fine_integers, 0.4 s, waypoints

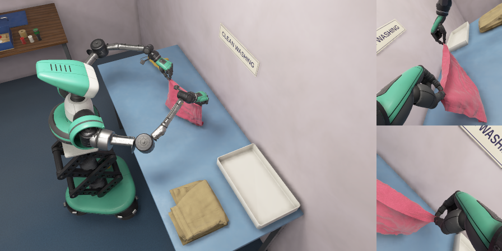R 725 -199 1059, 23 5 -97, 94 26 23, 0, tips 15 42 122, 17 53 123, 7 45 63, -10 43 56, -22 42 51. L 631 95 1060, 18 -19 -96, -52 81 -26, 0, tips 15 -42 123, 16 -56 124, 6 -45 63, -10 -43 56, -22 -42 51. Base. Camera 124 -1248 2320, 28 57 -77, 91 -42 2
72545,-19862,105873,18074,23668,2627,0,1494,4237,12229,1701,5307,12348,685,4524,6287,-1046,4284,5595,-2207,4178,5079,63095,9521,105993,-8556,28727,-3586,0,1538,-4184,12256,1639,-5562,12432,634,-4534,6272,-1004,-4276,5599,-2188,-4213,5059,0,0,0

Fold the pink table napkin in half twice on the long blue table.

74347,-17274,109238,18428,22653,2852,13,1920,6958,10806,2197,2679,10832,681,4529,6284,-1066,4304,5580,-2168,4177,5065,67196,12779,109311,-8743,28156,-4144,0,1958,-7039,10758,2231,-2632,10806,626,-4457,6283,-1056,-4230,5562,-2147,-4214,5045,0,3,-3
